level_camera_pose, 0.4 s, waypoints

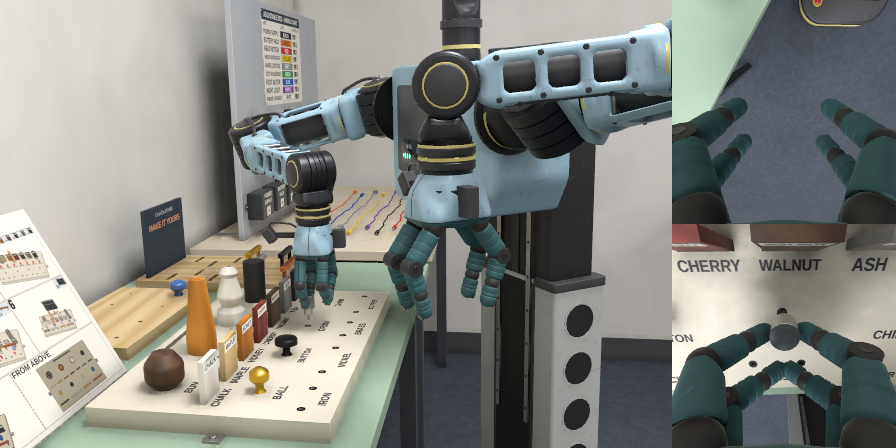R -45 360 1167, 1 100 2, 20 -2 98, 17, tips 18 -16 130, 19 17 131, -19 5 126, -19 -5 126. L 111 225 723, 0 100 0, 92 0 39, 60, tips 18 38 131, 19 -38 131, -19 -38 131, -19 38 131. Base. Camera 1238, -1 19 98, 100 4 0
R489590542501600502520498598017t500500500i500500500m500500500r500500500 L528556431500600500592500539060t500500500i500500500m500500500r500500500 B500500500

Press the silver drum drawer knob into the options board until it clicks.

R488592542500600503520497598002t500524488i500462476m500477485r500523485 Li500499500
